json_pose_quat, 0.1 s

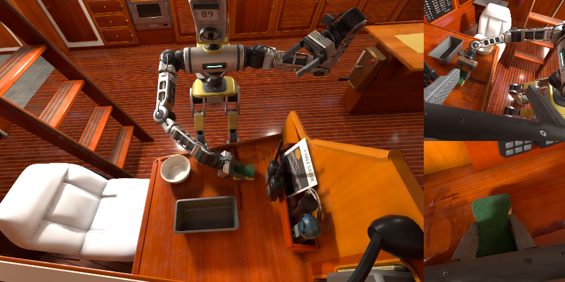R 559 105 820, 9 81 -58, 99 -11 0, 48. L 340 277 1214, 18 -81 -56, -98 -17 -7, 110. Camera 961 -15 1617, -59 -2 -81, 3 100 -4
{"right": {"position": [0.559, 0.105, 0.820], "rotation": [0.307, -0.663, -0.590, -0.343], "gripper": 0.048}, "left": {"position": [0.340, 0.277, 1.214], "rotation": [0.276, 0.664, -0.582, 0.379], "gripper": 0.110}}

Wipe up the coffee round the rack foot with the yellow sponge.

{"right": {"position": [0.517, 0.105, 0.817], "rotation": [0.296, -0.687, -0.562, -0.352], "gripper": 0.046}}
